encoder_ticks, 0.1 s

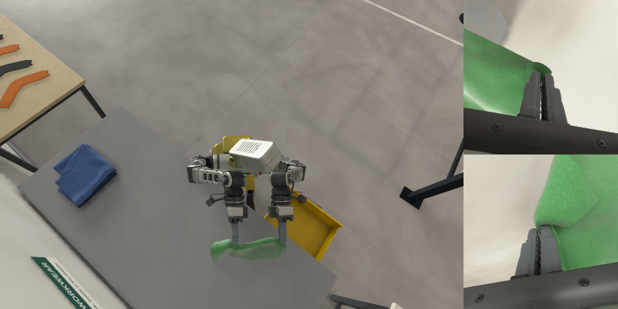R joints 151 3 -85 36 82 -87 -58, 498 -77 1342, 93 0 -38, -38 -1 -93, 3. L joints 149 5 -81 38 79 -89 -57, 500 89 1338, 92 0 -39, 39 0 92, 4. Torso joints 180. Base. Camera 578 -143 2217, -42 8 -91, 5 100 6
3763,2077,1082,2452,2982,1057,1392,3,3744,2105,1124,2485,2942,1039,1400,4,180,0,0,2048

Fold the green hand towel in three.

3763,2078,1081,2454,2981,1058,1392,0,3744,2106,1124,2487,2942,1039,1402,0,180,0,0,2048
